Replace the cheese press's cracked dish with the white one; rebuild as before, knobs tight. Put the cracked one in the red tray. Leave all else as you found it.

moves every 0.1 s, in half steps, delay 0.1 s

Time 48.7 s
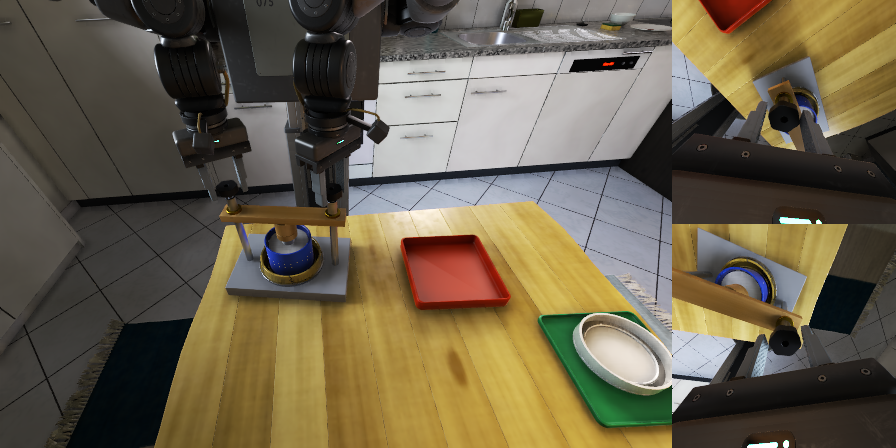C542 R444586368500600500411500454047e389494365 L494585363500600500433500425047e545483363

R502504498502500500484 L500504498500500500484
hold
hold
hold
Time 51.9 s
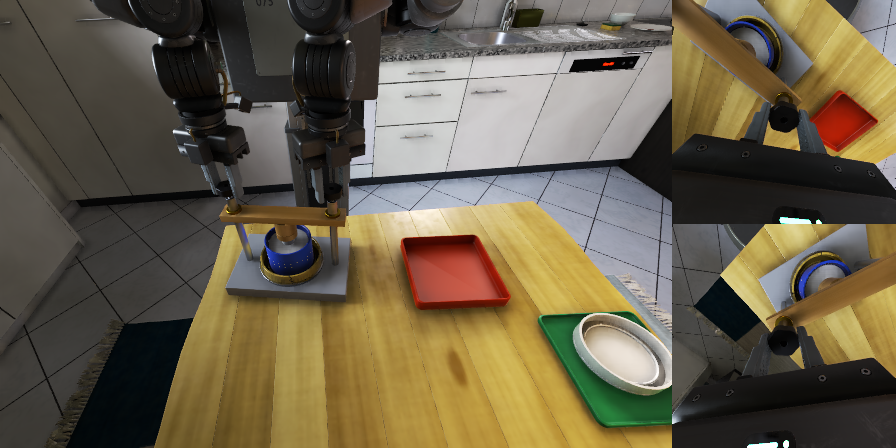C542 R444586368500600500599500483036e389491366 L494585363500600500582500558037e549491360

R502500498500404502500 L502498498500388500500
R502502498500404500500e504478508 L500502498500388500500
R502502498502410500500 L500504496500396500500
R502498498502440500500 L500500498500430500500
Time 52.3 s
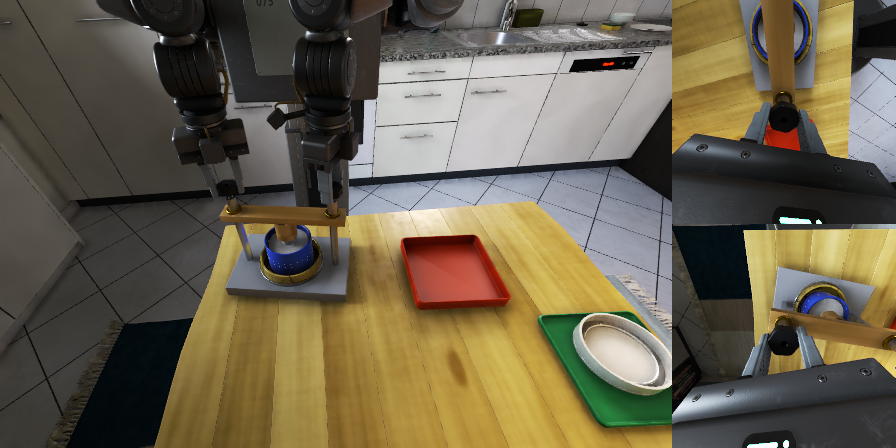C542 R444585368500600500592500539036e390490366 L494585363500600500529500596037e550492359

L500498498
R502498498500496500500
hold
hold
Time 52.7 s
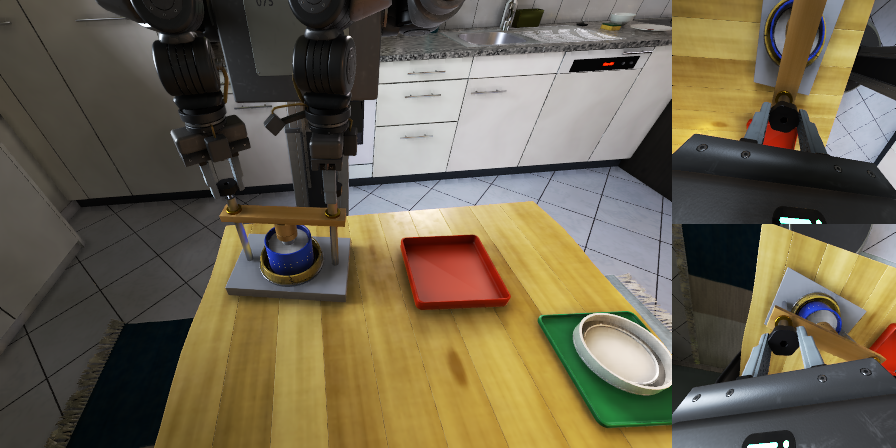C542 R444584368499600500584501555036e390489367 L494584363500600500508500600037e550493359

hold
R502488496500502500500 L500486498e500468512
R502472494500506500500 L502468498
R504462482500512500500 L510450498
R506466468500520500500 L522448500
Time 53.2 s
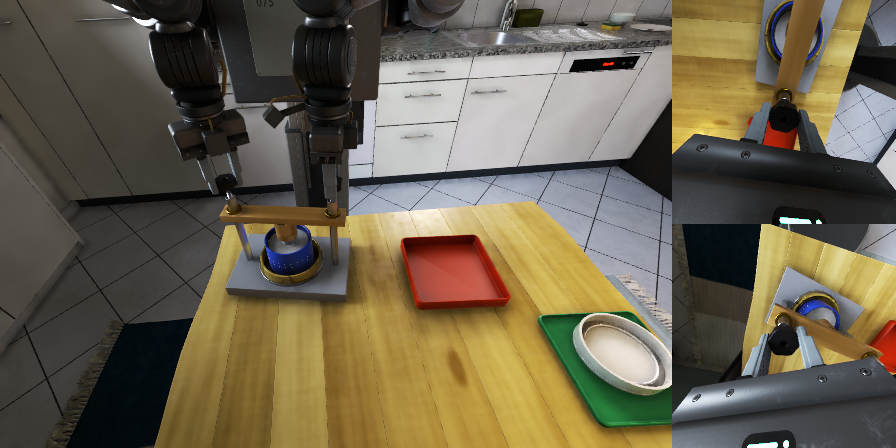C542 R444581368500600500585500553036e390487368 L494580363500600500508500600037e550490360

R507486448500526500500 L540462501
R507508434500532500500 L558486503
R505536428502536500500 L576516505
R503556430500538500500 L588542509
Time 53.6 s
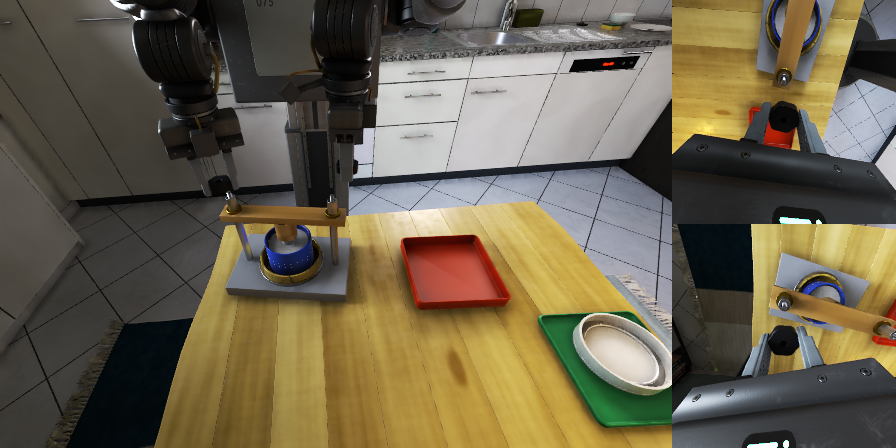C542 R445578358500600500593500536036e390486368 L503573365500600499508501600037e559485364

R499572438500538500500 L590566513e578530509
R497578446498540500500 L584578515e570540507
R495582454498540500500 L574590517e560552503
R493584458498540500500 L560596517e548564499
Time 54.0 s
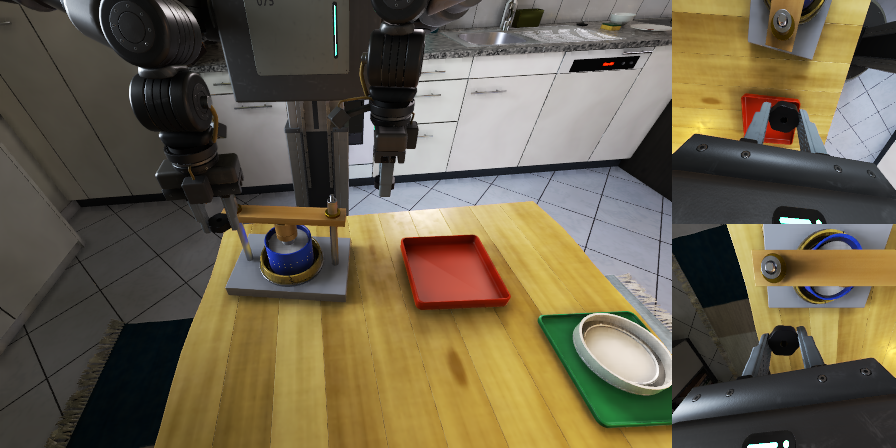C542 R445594346500600500600500507036e394499362 L522588368500600500508500600037e577496364

R491588462500540500500 L548606521500502500500e534572494
R490588466500540500500 L534610520
R490588470500540500500 L516612522
R490590472500540500500 L498614524
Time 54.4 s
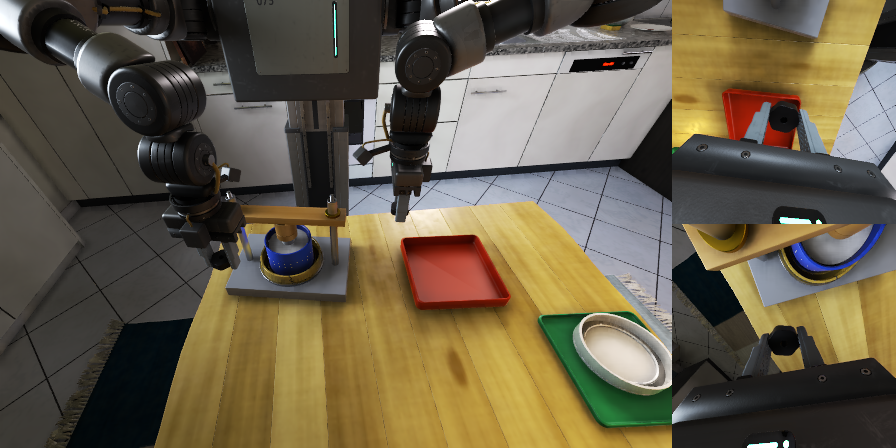C542 R443610340500600500598500480036e395513359 L529609373500600500509500600037e582513363

R488592474500540500500 L474610526
R488592478498540500500 L454602525
R488588480498538500500e496552500 L438588521500502500500e416572475
R490582484500536500500e498546502 L434574517e410558479
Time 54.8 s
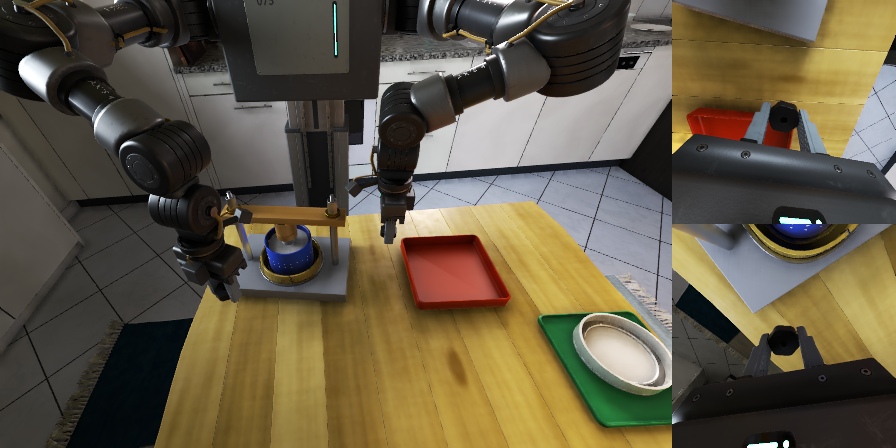C542 R441627336500600500589500454036e397527359 L522629378500600500509500600037e572531359

R494566488500528500500 L446556511
R496550492500518500500 L466542508
R500536496 L484532502
R500530498500504500514 L496528500500500500513
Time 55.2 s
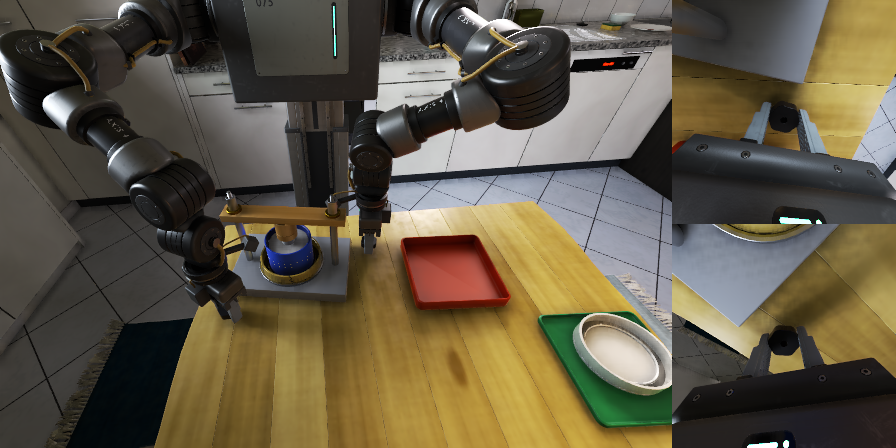C542 R440638335500600500582500442036e398535359 L514637380500600500510500600037e562539357

R500518496 L500518496
R500510496500500500500 L500510496
hold
hold
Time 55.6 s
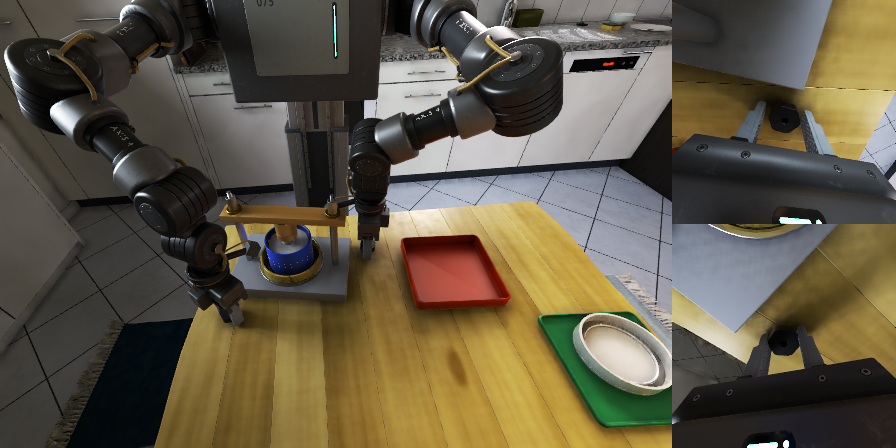C542 R440639335500600500581500442036e398536359 L514639380500600499510500600050e562541357

hold
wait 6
L500504496
L500506496
hold
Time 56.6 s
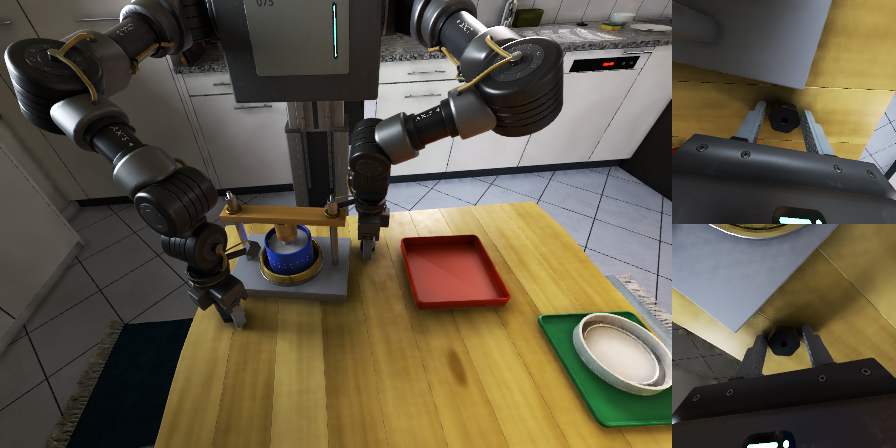C542 R440640335500600500581500442050e398536359 L514639380500600499510500600050e562541357

hold
hold
R500486496 L500486498
R500466498500502500500 L502472496
R492442502500512500500 L508464492
